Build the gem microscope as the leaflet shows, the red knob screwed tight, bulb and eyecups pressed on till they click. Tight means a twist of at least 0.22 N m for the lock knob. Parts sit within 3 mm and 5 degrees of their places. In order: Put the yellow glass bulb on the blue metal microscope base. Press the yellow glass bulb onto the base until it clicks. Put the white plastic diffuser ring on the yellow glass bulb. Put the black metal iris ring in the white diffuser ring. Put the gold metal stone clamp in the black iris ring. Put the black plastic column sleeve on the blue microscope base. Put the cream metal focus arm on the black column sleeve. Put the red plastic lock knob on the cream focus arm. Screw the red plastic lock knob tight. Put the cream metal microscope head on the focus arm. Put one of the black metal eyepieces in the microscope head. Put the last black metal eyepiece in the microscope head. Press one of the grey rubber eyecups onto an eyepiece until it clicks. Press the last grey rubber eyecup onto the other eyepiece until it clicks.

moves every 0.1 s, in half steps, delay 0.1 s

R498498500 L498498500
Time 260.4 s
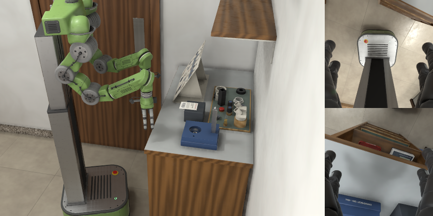C533 R477768637500600500487500599126t518426647i518574647m482574647r482426647e405732645 L472768703500600500513500401126t518574647i518426647m482426647r482574647e407731734

R498494500 L498492500
R498480500e500482500 L498480500e500482500
R498464502e500466500 L496466502e500468500
R496458502e500460500 L498460502e500460500
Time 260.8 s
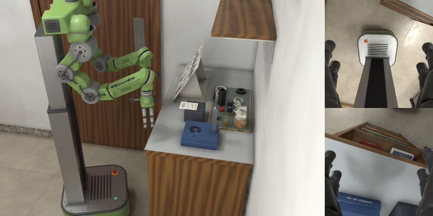C533 R477765637500600500487500599126t518426647i518574647m482574647r482426647e405730645 L472765703500600500513500401126t518574647i518426647m482426647r482574647e407730734

R496466500e500466500 L498466500e500464500
R498480500e500480500 L498480500e500480500
hold
hold
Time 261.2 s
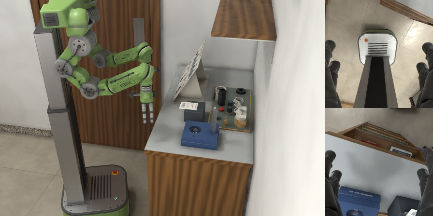C533 R477759637500600500487500599126t518426647i518574647m482574647r482426647e405723645 L472759703500600500513500401126t518574647i518426647m482426647r482574647e407723734

hold
hold
hold
hold
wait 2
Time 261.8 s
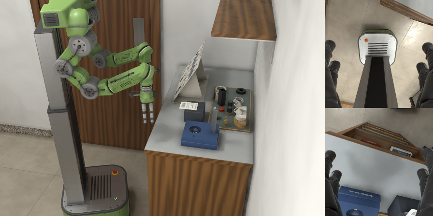C533 R477759637500600500487500599126t518426647i518574647m482574647r482426647e405723645 L472759703500600500513500401126t518574647i518426647m482426647r482574647e407723734

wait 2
B500500498
B501501493
B502503486
B503505479
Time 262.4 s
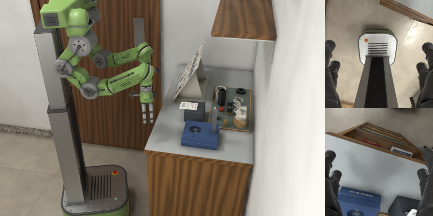C533 R476759636500600500488500599126t518426647i518574647m482574647r482426647e404723645 L472759702500600500512500401126t518574647i518426647m482426647r482574647e407723734

B504506471
B506507464
B507508458
B507509452
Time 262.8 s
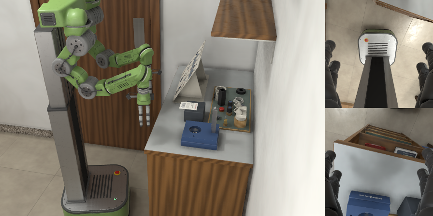C533 R473759631500600500496500600126t518426647i518574647m482574647r482426647e402723645 L474759696500600500504500400126t518574647i518426647m482426647r482574647e413723734

B508511445
B509512440
B510512435
B511513430
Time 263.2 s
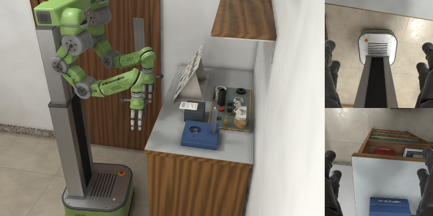C533 R465759620500600500513500599126t518426647i518574647m482574647r482426647e397723646 L477759685500600500487500401126t518574647i518426647m482426647r482574647e422723732

B511514427
B511515424
B512515421
B513516419
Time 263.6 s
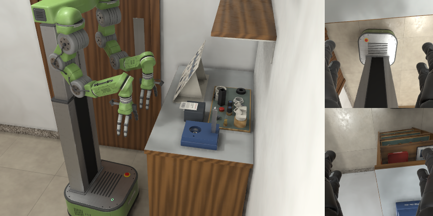C533 R451759609500600500534500594126t518426647i518574647m482574647r482426647e391723649 L477759669500600500466500406126t518574647i518426647m482426647r482574647e434723728

B513516418
B513516417
B513515418
B513515418
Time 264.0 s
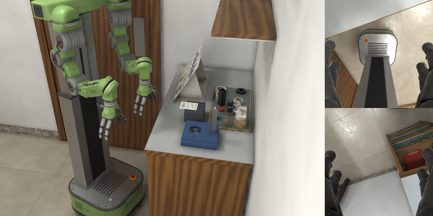C533 R433759600500600500557500582126t518426647i518574647m482574647r482426647e385723654 L474759652500600500443500418126t518574647i518426647m482426647r482574647e447723719

B512515420
B512515422
L498498503 B512515425
B511514428
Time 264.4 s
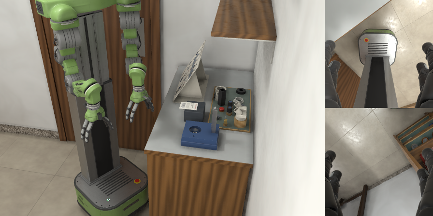C533 R414759596500600500575500566126t518426647i518574647m482574647r482426647e380723660 L466759636500600500425500434126t518574647i518426647m482426647r482574647e456723708

B510513433
B510512437
B509511442
B508510448
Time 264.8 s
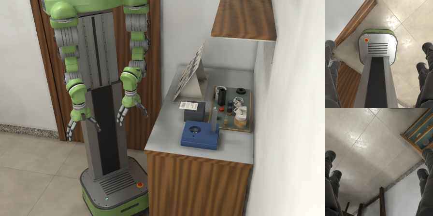C533 R397759596500600500587500549126t518426647i518574647m482574647r482426647e378723666 L457759625500600500413500451126t518574647i518426647m482426647r482574647e462722697

B507509454
B506508460
B504506467
B503505475
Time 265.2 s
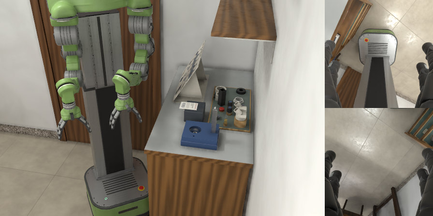C533 R386759598500600500593500536126t518426647i518574647m482574647r482426647e377723670 L449759618500600500407500464126t518574647i518426647m482426647r482574647e464722689

B503504482
B502502488
hold
hold
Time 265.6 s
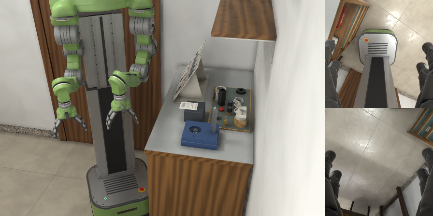C533 R381759600500600500595500530126t518426647i518574647m482574647r482426647e377723672 L445759616500600500405500470126t518574647i518426647m482426647r482574647e465722685

hold
hold
hold
hold
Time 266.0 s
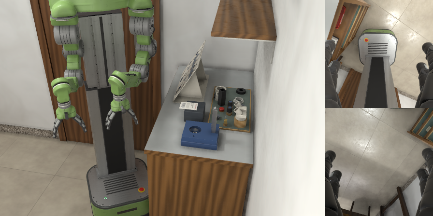C533 R381759600500600500595500530126t518426647i518574647m482574647r482426647e376723672 L445759616500600500405500470126t518574647i518426647m482426647r482574647e465722685

L504498502
L514498499500494500500
L528496497500488500500e508492501
L557494494500474500500
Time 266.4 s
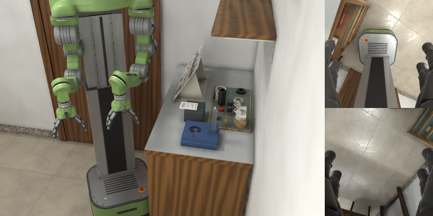C533 R381759600500600500595500530126t518426647i518574647m482574647r482426647e377723672 L446759615500600500405500468126t518574647i518426647m482426647r482574647e465722685

L585494494500460500500
L602494500500448500500
L610494507500440498500
L611492515500434498500
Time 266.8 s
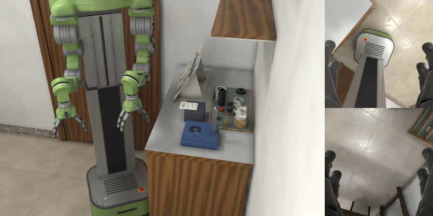C533 R381759600500600500595500530126t518426647i518574647m482574647r482426647e376722672 L463758614499600501418500443126t518574647i518426647m482426647r482574647e469721686

L609490519498430498500
L606492525500426498500
L600494528500426498500
L596492530500426498500
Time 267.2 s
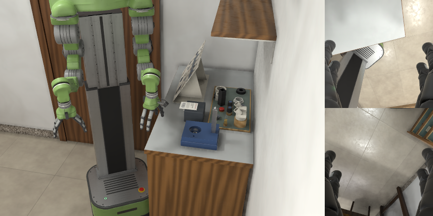C533 R381759600500600500595500530126t518426647i518574647m482574647r482426647e376722672 L487757617499600500458500409126t518574647i518426647m482426647r482574647e474721688

L593492531500426498500
L591492533502426498500
L589492535502426498500
L589492537500426498500
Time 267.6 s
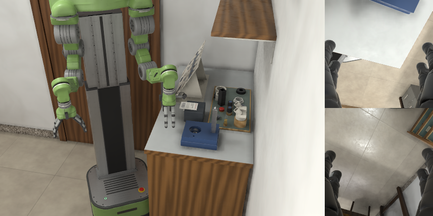C533 R381759600500600500595500530126t518426647i518574647m482574647r482426647e376722672 L508755624499600500513500401126t518574647i518426647m482426647r482574647e478720689

L586492541500426498500
L586492543502426498500
L586492543502426498500
L586492545500426498500
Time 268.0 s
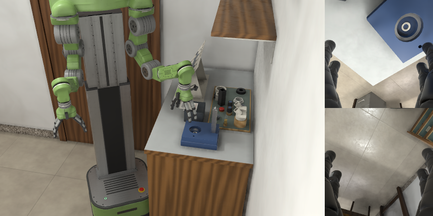C533 R381759600500600500595500530126t518426647i518574647m482574647r482426647e376722672 L527754632499600500565501424126t518574647i518426647m482426647r482574647e483719688

L588492547500426498500
L589494551500428498500
L589494553500428498500
L591494555502428498500
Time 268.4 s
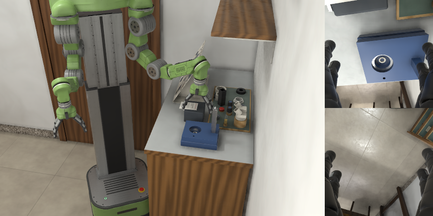C533 R381759600500600500595500530126t518426647i518574647m482574647r482426647e376722672 L547752642499600500596501471126t518574647i518426647m482426647r482574647e492718687

L593492559502428498500
L592492561500432498500
L592494561500436498500
L592494561500440498500
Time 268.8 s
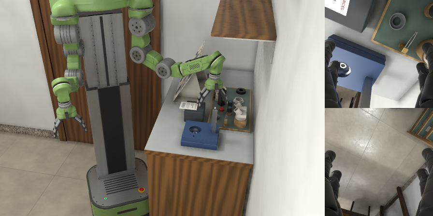C533 R381759600500600500595500530126t518426647i518574647m482574647r482426647e376722672 L568751655499600500597501525126t518574647i518426647m482426647r482574647e504716687

L592496563500444498500
L590496563500452496500
L584496561500458496500
L569498553500468498500
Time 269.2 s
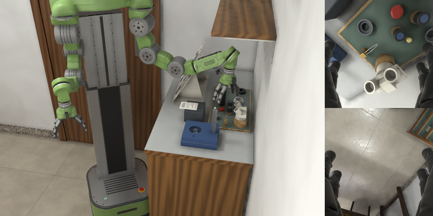C533 R381759600500600500595500530126t518426647i518574647m482574647r482426647e376722672 L589751668499600500578501563126t518574647i518426647m482426647r482574647e520715689

L554498542500476498500
L535498528500486496500
L521498516500492496500
L507500507
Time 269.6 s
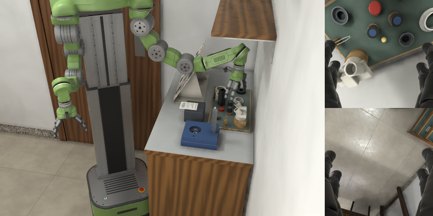C533 R382759600500600500595500530126t518426647i518574647m482574647r482426647e376722672 L602751677499600500563501577126t518574647i518426647m482426647r482574647e530712692

hold
L496498500
hold
hold
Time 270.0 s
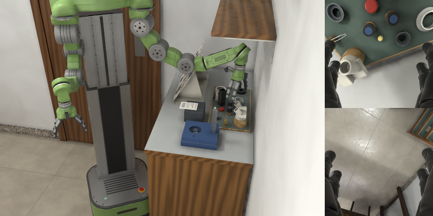C533 R381759600500600500595500530126t518426647i518574647m482574647r482426647e376722672 L603752678500600500562500578126t518574647i518426647m482426647r482574647e531712693

hold
L496498502
L494496501
hold
hold
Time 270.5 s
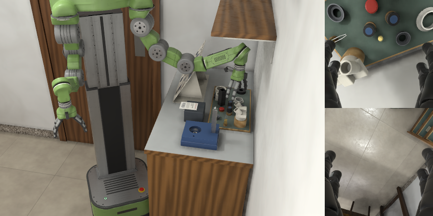C533 R381759600500600500595500530126t518426647i518574647m482574647r482426647e376722672 L603751678500600500562500578126t518574647i518426647m482426647r482574647e531712693

hold
Lt500513493i500486493m500503500r500497500
Lt500522486i500482490m500515504r500485504
Lt500522485i500482490m500520505r500480505
Li500483488m500520504r500480504
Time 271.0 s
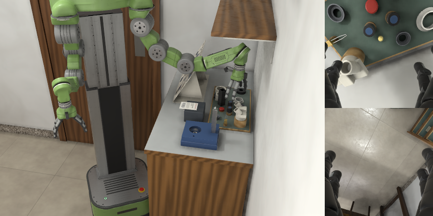C533 R381759600500600500595500530126t518426647i518574647m482574647r482426647e376722672 L603751678500600500562500578126t518590638i518413640m482434648r482566648e531712693

Li500487491m500520503r500480503
Lt500502499i500490492m500520501r500480501
Lm500517500r500483500
Lm500513499r500487499
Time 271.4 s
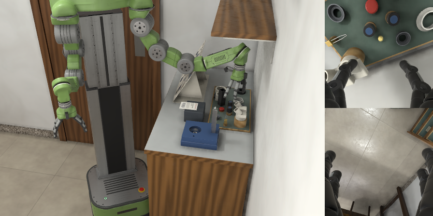C533 R381759600500600500595500530126t518426647i518574647m482574647r482426647e376722672 L603751678500600500562500578126t518598631i518397629m482458652r482542652e531712693

Li500497496m500510498r500490498
Lm500508498r500492498
Lm500507498r500493498
Li500495495m500506497r500494497
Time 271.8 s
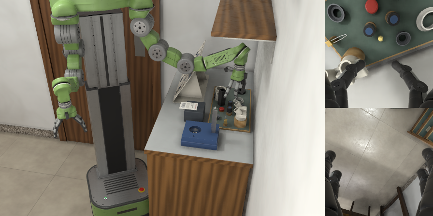C533 R381759600500600500595500530126t518426647i518574647m482574647r482426647e376722672 L603751678500600500562500578126t518599631i518400631m482471650r482529650e531712693

L498500502m500505497r500495497
L498508504
L495518508500498500500m500502499r500498499
L495532510
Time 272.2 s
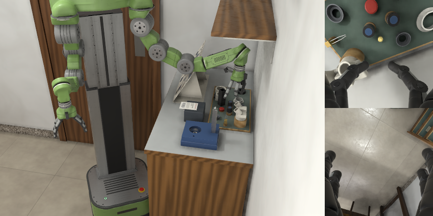C533 R381759600500600500595500530126t518426647i518574647m482574647r482426647e376722672 L603753679500600500562500578126t518599631i518399630m482476647r482524647e531712693

L495544510500498500500
L495548508
L495548508500498498500
L495548506
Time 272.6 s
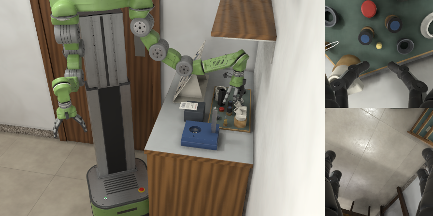C533 R381759600500600500595500530126t518426647i518574647m482574647r482426647e376722672 L603763680499600500561500579126t518599631i518398630m482477647r482523647e529716694

L496548502
L498548502
L498548502
L498542502
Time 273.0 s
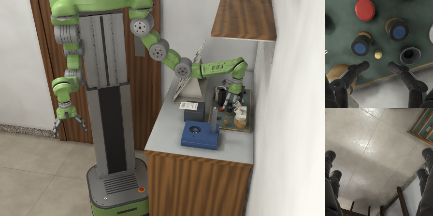C533 R381759600500600500595500530126t518426647i518574647m482574647r482426647e376722672 L602774681500600500561500579126t518599631i518398630m482477647r482523647e527719694

L498534502
L496524502
L496514502500500500500
L498504502
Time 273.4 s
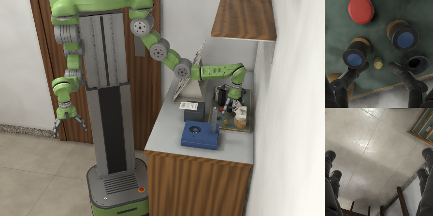C533 R381759600500600500595500530126t518426647i518574647m482574647r482426647e376722672 L602782681500600500561500579126t518599631i518398630m482477647r482523647e527720694

L498500500
hold
hold
Lm500508500r500492500
Lm500514497r500486497
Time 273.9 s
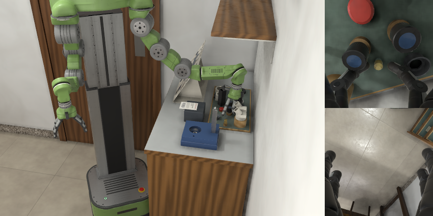C533 R381759600500600500595500530126t518426647i518574647m482574647r482426647e376722672 L602782680500600500561500579126t518599631i518398630m482477647r482523647e527720694

Lm500514497r500486497
Lm500515496r500485496
Lm500514495r500486495
Lm500515494r500485494
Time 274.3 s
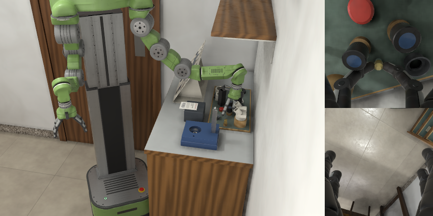C533 R381759600500600500595500530126t518426647i518574647m482574647r482426647e376722672 L602782680500600500561500579126t518599631i518398630m482487646r482513646e527720694

hold
hold
hold
L498482502
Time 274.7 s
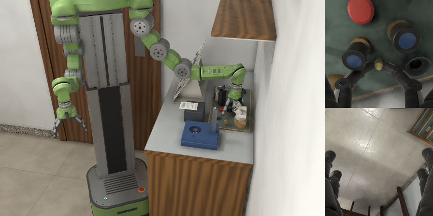C533 R381759600500600500595500530126t518426647i518574647m482574647r482426647e376722672 L602782680500600500561500579126t518599631i518398630m482487646r482513646e527720694

L496464502
L484440496500498500500
L467422489500496500500
L441428468500496500500
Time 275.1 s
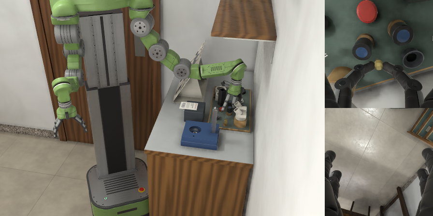C533 R382759600500600500595500530126t518426647i518574647m482574647r482426647e376722672 L600773680500600500560500580126t518599631i518398630m482487646r482513646e526721694

L417446447500496502500
L408464433500494502500
L409472425500494502500
L411476423500494502500
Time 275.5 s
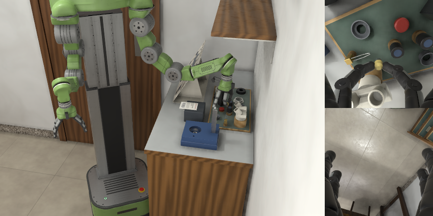C533 R381759600500600500595500530126t518426647i518574647m482574647r482426647e376722672 L583762668501600500557499582126t518599631i518398630m482487646r482513646e515725691

L411478421500492502500
L412482419500492504500
L412486419500494504500
L412492417500494502500
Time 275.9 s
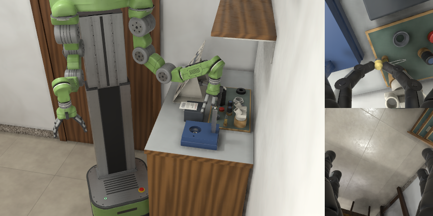C533 R381759600500600500595500530126t518426647i518574647m482574647r482426647e376722672 L564758650501600500552499586126t518599631i518398630m482487646r482513646e503724687

L414500417500494502500
L418514419498494502500
L423526426498496502500
L436536441500496502500
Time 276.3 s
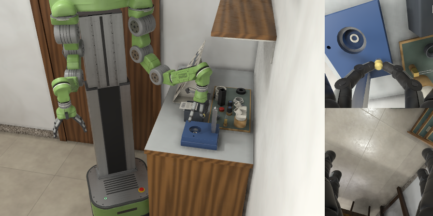C533 R381759600500600500595500530126t518426647i518574647m482574647r482426647e376722672 L546759633501600500548499588126t518599631i518398630m482487646r482513646e495724683

L452538457
L468530475
L483520488
L492510497498500500500
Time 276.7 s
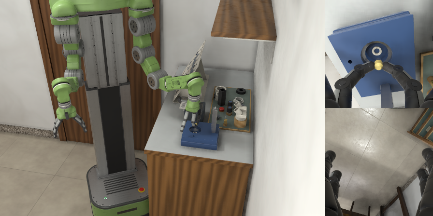C533 R381759600500600500595500530126t518426647i518574647m482574647r482426647e376722672 L537767624500600501546499589126t518599631i518398630m482487646r482513646e491730680

hold
L498498502498500500500
hold
hold
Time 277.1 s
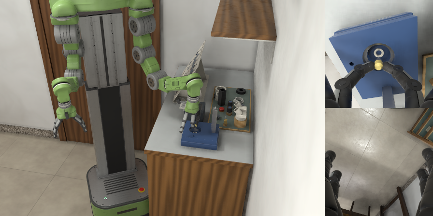C533 R381759600500600500595500530126t518426647i518574647m482574647r482426647e376722672 L536767624500600500546500589126t518599631i518398630m482487646r482513646e490731680

hold
hold
L500498502
hold
L500498502
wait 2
L500506502
L500514502502500500500
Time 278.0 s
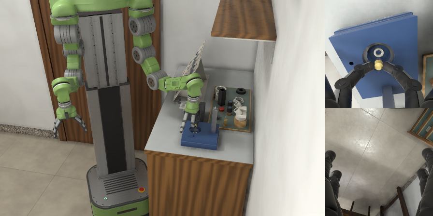C533 R381759600500600500595500530126t518426647i518574647m482574647r482426647e376722672 L537768624500600500546500589126t518599631i518398630m482487646r482513646e490731680

L500522502504500502500
L500528502
L500522502
L500512502500500500500
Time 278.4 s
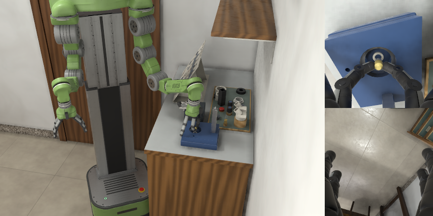C533 R381759600500600500595500530126t518426647i518574647m482574647r482426647e376722672 L537773624499600502546499589126t518599631i518398630m482487646r482513646e491732680

L498504502
hold
hold
hold
